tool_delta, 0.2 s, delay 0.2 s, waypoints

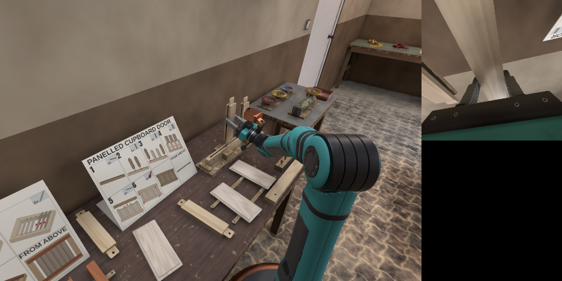R 115 544 955, -73 -29 62, -64 0 -77, 50. Base. Camera 774, 2 58 82, 100 -3 0

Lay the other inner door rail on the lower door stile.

R508501498500500500488
